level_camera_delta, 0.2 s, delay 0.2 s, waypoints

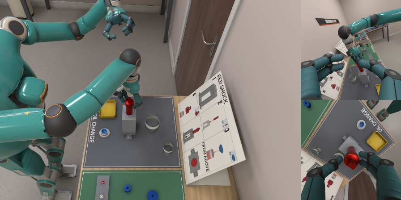R -31 765 588, -1 100 0, -73 0 68, 38, tips 0 -28 145, 12 27 146, -12 28 147. L -80 576 772, 23 13 -96, -89 43 -15, 31, tips 0 25 130, 12 -24 130, -12 -24 130. Base. Camera 972, 6 78 62, 100 -7 0

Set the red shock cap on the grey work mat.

R499500499500587500477t500506500i500495500m500495500 L500500500500500500501t500500500i500500499m500500499 B500500500
